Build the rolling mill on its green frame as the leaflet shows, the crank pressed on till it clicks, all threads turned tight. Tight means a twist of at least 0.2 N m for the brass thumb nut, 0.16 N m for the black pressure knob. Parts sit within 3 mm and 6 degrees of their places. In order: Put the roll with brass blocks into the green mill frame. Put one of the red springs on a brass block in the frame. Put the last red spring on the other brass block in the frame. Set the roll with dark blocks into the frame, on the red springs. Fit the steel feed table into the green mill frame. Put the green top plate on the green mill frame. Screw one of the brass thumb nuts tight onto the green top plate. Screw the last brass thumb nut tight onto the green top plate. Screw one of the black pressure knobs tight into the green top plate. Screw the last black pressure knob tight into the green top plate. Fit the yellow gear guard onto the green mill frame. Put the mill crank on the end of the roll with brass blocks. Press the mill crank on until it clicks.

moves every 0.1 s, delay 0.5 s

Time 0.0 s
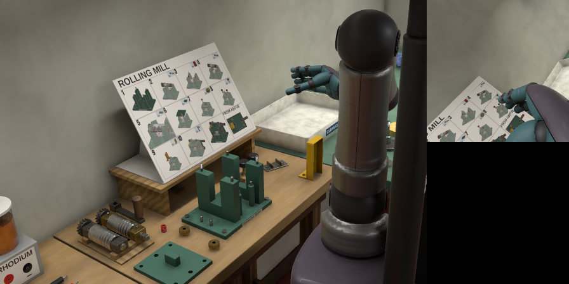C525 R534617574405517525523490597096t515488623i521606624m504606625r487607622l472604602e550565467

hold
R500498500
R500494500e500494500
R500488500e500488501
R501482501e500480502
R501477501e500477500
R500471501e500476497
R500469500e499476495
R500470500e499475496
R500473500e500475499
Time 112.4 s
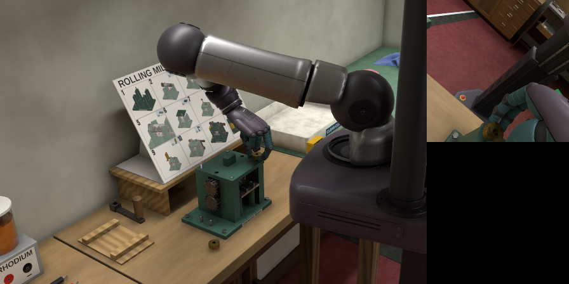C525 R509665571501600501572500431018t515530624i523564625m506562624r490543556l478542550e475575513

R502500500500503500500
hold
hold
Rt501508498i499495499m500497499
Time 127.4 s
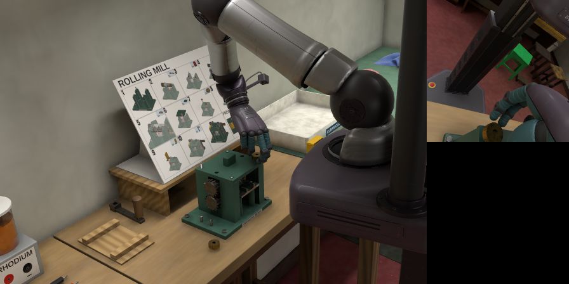C525 R510665571500600500550500413034t515522624i524572625m507571626r490540566l479539560e490556528

Rt500505500i500495500m500494500
Rt500505500i500495500m500494500
Ri500495500m500494500
Rt500501499i500499499m500498499
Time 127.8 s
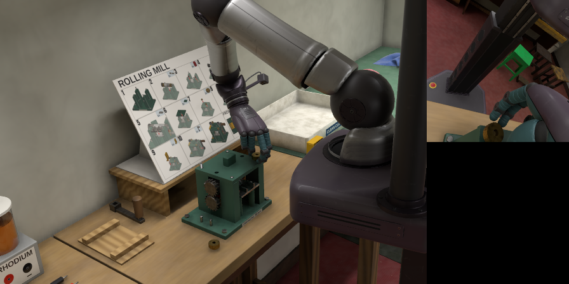C525 R510665572500600500550500413029t515524624i524569625m507569626r490540566l479539560e490557528

Rt500507498i499497499m499497498r500500499l500501499
Rt501513496i499495498m499495497r500500497l500500497
Rt501515496i499493498m499493497l501500497
Rr500500497l501500497
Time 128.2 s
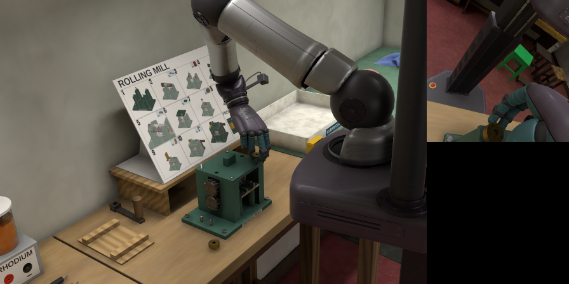C525 R510665571500600500550500413021t515528625i524564625m507563626r490540566l479539560e490557528

R501499500500510500500i499492498r500500497l501501497
R501499500500525500500r500500497
R502499500500544500500r500500497l500500498
R502499500500559500500r500500497l500500498
R502499500500568500500
R501499500500572500500t503514496r500501498l500501498
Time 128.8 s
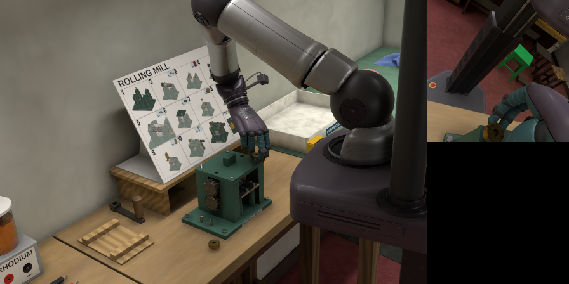C525 R509665572500600500550500413018t515530624i524564625m506562625r490540563l479539556e490557528

R501499499500573501500
R501499499500573501500
R501499499500573501500r499501499l500501499
R501499499500573500500
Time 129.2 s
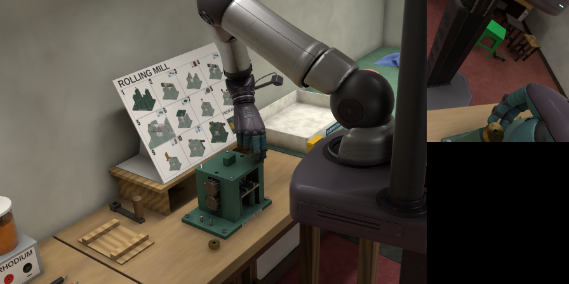C525 R510665572500600500498500400018t514530624i524563625m506562625r490540559l479540554e495556535

R501499498500573500500
R501499498501573500500t503514496i498493498r500501499
R500499498501573500500
R500499498501573500500e491479459
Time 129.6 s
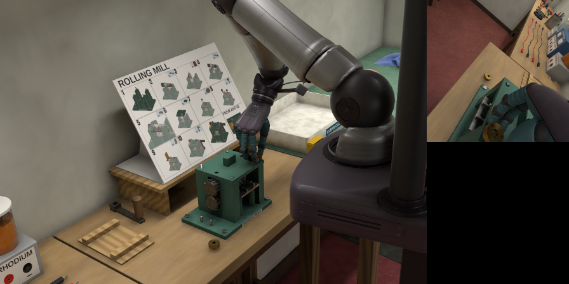C525 R510665572500600500422500437018t514530624i524563625m506562625r491541557l479541552e502551537

R500499498500573500500
R500499498500573500500e475491442
R500499498500572500500
R500499498501572499500
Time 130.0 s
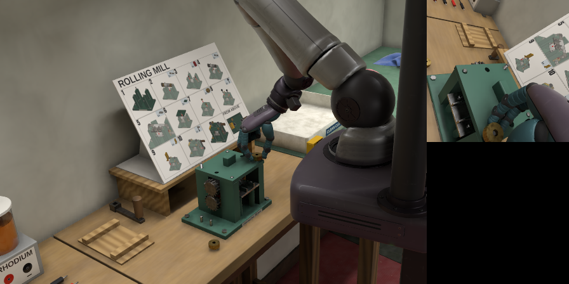C525 R510665572500600500402500520018t515529624i524563625m506561625r490542556l478541551e504542530

R500499498501573499500
R499499498500573500500
R498499499500573500500m500496499r500501499e464537452
R498499499500573500500
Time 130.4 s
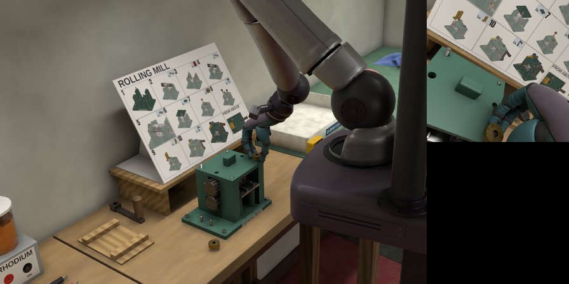C525 R510665572500600499453500588018t515529624i523563625m506561625r490542556l478541551e497538512

R498499500500573499500
R498499500500573499500e478539516
R499499501499572500500
R499499501499572500500
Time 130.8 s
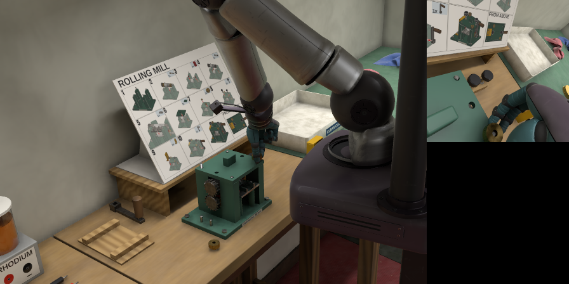C525 R510665572500600500538500592018t515529624i523563625m506561625r490542556l478541551e485546492

R500499501499572500500
R500499501499573500500
R501499501499573500500
R501499501499573500500
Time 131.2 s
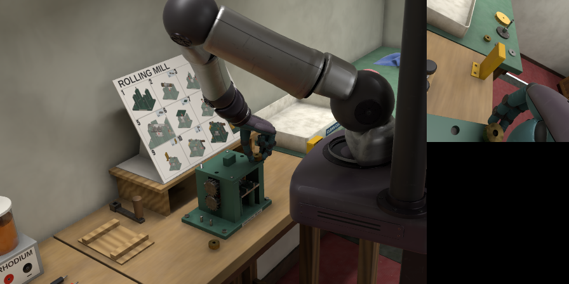C525 R510666571500600501596500529018t514530624i524564625m506562626r490543556l478541551e477559494

R501499501499566501500
R501499501499555501500
R501499501499537501500
R501499500499520500500
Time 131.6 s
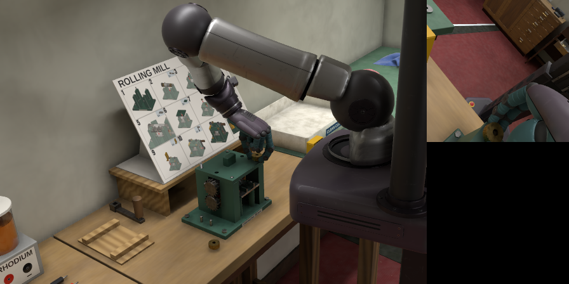C525 R510666571500600501584501445018t515530624i524564625m506562626r490543556l478541551e477567512

R501499500
hold
hold
hold
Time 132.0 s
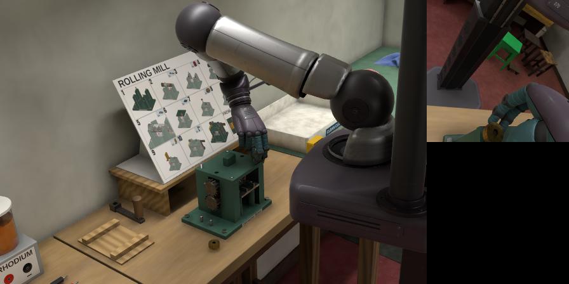C525 R509666572500600500523500403018t515530624i524564625m506562626r490543556l478541551e483568526

hold
hold
R502499501
hold
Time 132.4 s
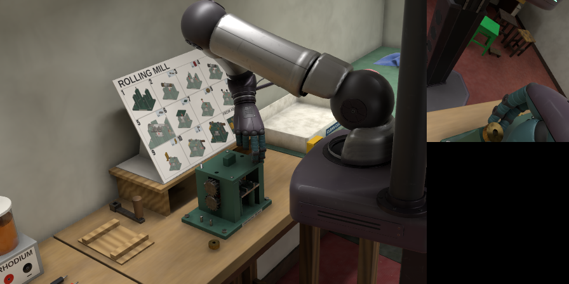C525 R509666572500600499512499401018t515530624i524564625m506562626r490543556l478541551e484568527

Rt501513496m500494497
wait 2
Rt501508498i499494498m500496498
Rt500502500i500499500m500499500
Rt500498500i500501500m500501500
Rt500496500i500503500m500503500
Rt500493500i500506500m500508500r500500501l500500501
Rt501494500i500507500m500509500r500498504
R501499499i500504500m500506500r500497505l501498505
Rm501502500r500498506l500499503
R501499499501496501500i500499500m501499500l501497504
R501500499501483501500l501498503e493503489
R500500499500467500500r500500502
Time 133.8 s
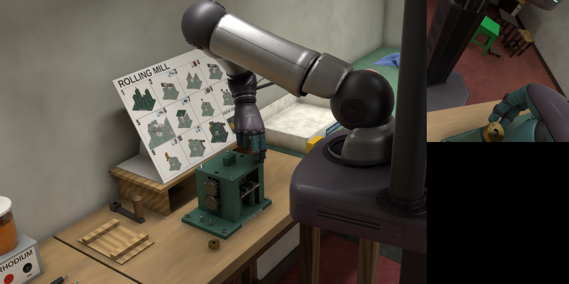C525 R510665572500600500512500401029t514525624i524569626m506568626r490543556l478542552e484568528

R500500499500449500500r500500502
R500499499500437500500r500500502l500501501
R500499499500431500500r500500502
R500499499500429499500l500501501
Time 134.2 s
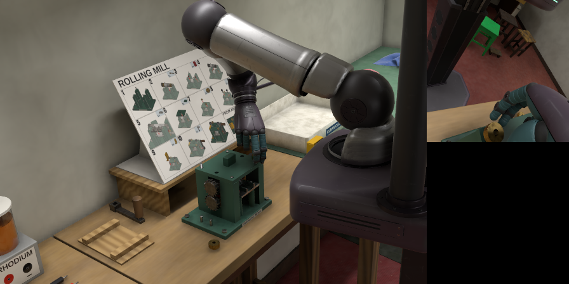C525 R510665572500600500515500401034t515522624i524572626m507572626r490540563l479539556e483567527

R500499499500428499500l500500501
R501499499501428499500l500500501
R501499499501428500500
R501499499500428500500
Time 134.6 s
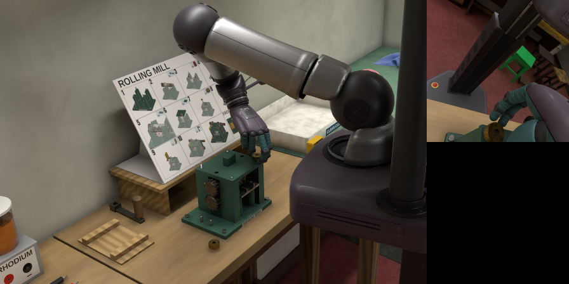C525 R510666572499600500568501427034t515522624i524571626m507571626r490540565l479538558e478567514

R501499499500429500500
R502499500501429500500
R502500500501428500500
R502500499501428500500
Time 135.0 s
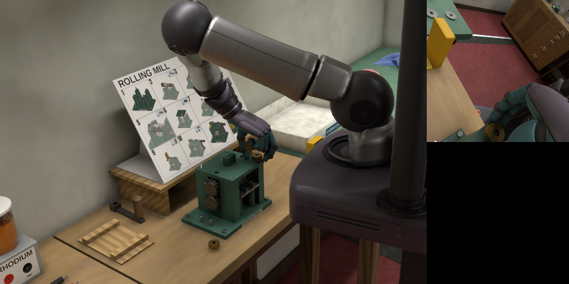C525 R510665572500600500600500504034t515522624i524571626m507571626r490540566l479539559e477559495

R501500499501428500500
R501499499500429501500e540474563
R500499499500429502500
R500499498499429502500e538493566
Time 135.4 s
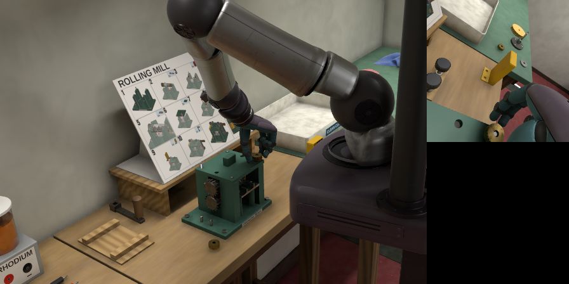C525 R510665572500600499562501578034t515522624i524571626m507571626r490540566l479539559e484547491

R501499498499428502500
R502499498499428502500e526509552
R503499498499428501500
R504500498499429501500
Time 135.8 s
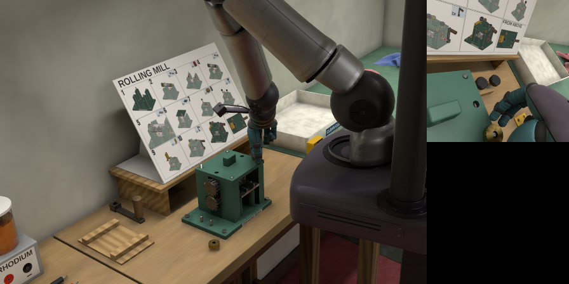C525 R510665572502600500481500598034t515522624i524571626m507571626r490540566l479539559e497538510

R503499499499429500500
R503500499499429500500
R503499500499428500500
R503500499498428500500
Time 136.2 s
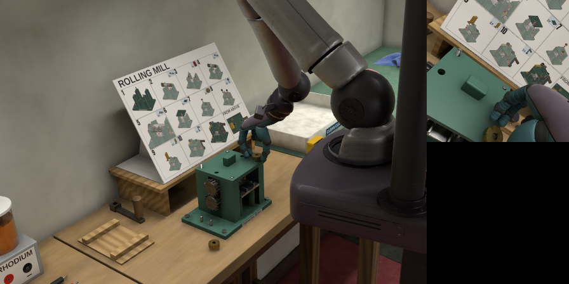C525 R509665572501600501413500549034t515522624i524571626m507571626r490540566l479539559e506539529

R502499500499429500500
R501500500499429500500
R501499500500429500500
R500499500500432499500
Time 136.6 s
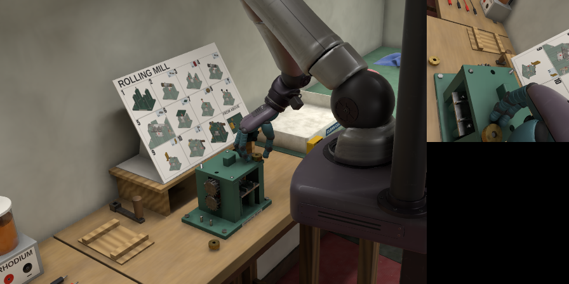C525 R509665572500600501406501466034t515522624i524571626m507571626r490540566l479539559e506547537

R500499499500441499500
R500499499500454499500
R500500499500472500500
R501500500
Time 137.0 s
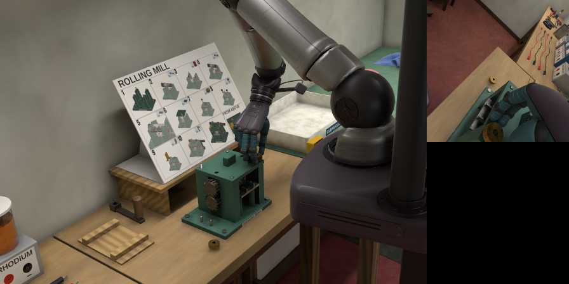C525 R510665572499600500465500406034t515522624i524571626m507571626r490540566l479539559e500553538

hold
hold
hold
hold
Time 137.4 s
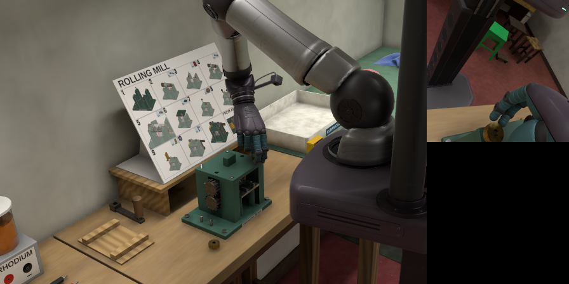C525 R510665572500600500532500405034t515522624i524571626m507571626r490540566l479539559e494555532

R500499498t500504501i500494500m500494500
hold
Rt500505500i500493500m500494500
Rt500506500i500493500m500494500
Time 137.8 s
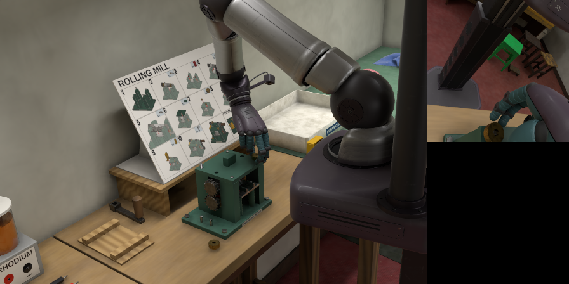C525 R510665572500600500538500407034t515522624i524571626m507571626r490540566l479539559e494555531

Rt500506500i500498500m500494500
Rt500505499i500499499m500499499
Rt500505498i499494498m499497498
Rt500509497i499491498m499495497r500500497l500500498
R501500500500502500500t501509497m500494498l501500497
